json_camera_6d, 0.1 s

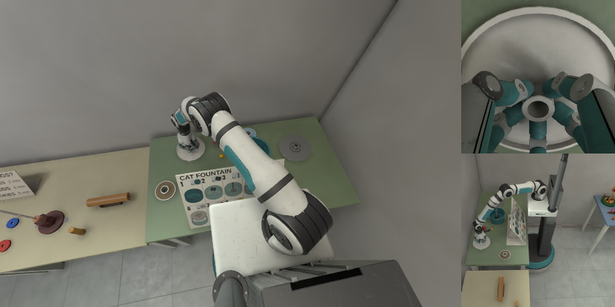R -240 -40 1096, 0 50 87, -97 -21 12, 25, tips 0 -21 147, 20 -7 147, 12 17 147, -12 16 147, -19 -5 147. Base. Head -10 60. Camera 956, 0 -50 -87
{"arm": {"position": [-0.240, -0.040, 1.096], "rotation": [-0.238, 0.842, -0.484, -0.971, -0.208, 0.115], "gripper": 0.025, "thumb": [0.000, -0.021, 0.147], "index": [0.020, -0.007, 0.147], "middle": [0.012, 0.017, 0.147], "ring": [-0.012, 0.016, 0.147], "little": [-0.019, -0.005, 0.147]}, "base": [0.000, 0.000, 0.000], "head": [-0.175, 1.045]}

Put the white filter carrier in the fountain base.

{"arm": {"position": [-0.240, -0.041, 1.095], "rotation": [-0.238, 0.842, -0.484, -0.971, -0.208, 0.115], "gripper": 0.010, "thumb": [0.000, -0.012, 0.142], "index": [0.004, -0.002, 0.139], "middle": [0.005, 0.005, 0.140], "ring": [-0.004, 0.005, 0.140], "little": [-0.004, -0.002, 0.139]}, "base": [0.000, 0.000, 0.000], "head": [-0.175, 1.045]}
